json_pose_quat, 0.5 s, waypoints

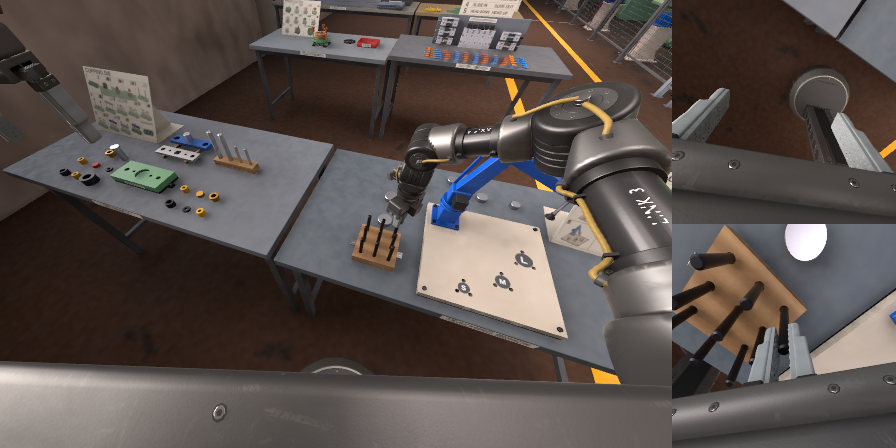R 584 -189 93, 0 0 -100, 66 -75 0, 11. L 421 435 491, 0 0 -100, 0 -100 0, 110. Base. Head 2 52. Camera 126 2 671, 61 2 -79, 3 -100 0
{"right": {"position": [0.584, -0.189, 0.093], "rotation": [0.002, -0.936, -0.351, -0.001], "gripper": 0.011}, "left": {"position": [0.421, 0.435, 0.491], "rotation": [0.000, 1.000, 0.000, 0.000], "gripper": 0.110}, "base": [0.000, 0.000, 0.000], "head": [0.031, 0.916]}

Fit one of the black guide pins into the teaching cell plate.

{"right": {"position": [0.534, -0.344, 0.108], "rotation": [0.001, -0.997, -0.081, 0.000], "gripper": 0.000}, "left": {"position": [0.420, 0.435, 0.492]}}
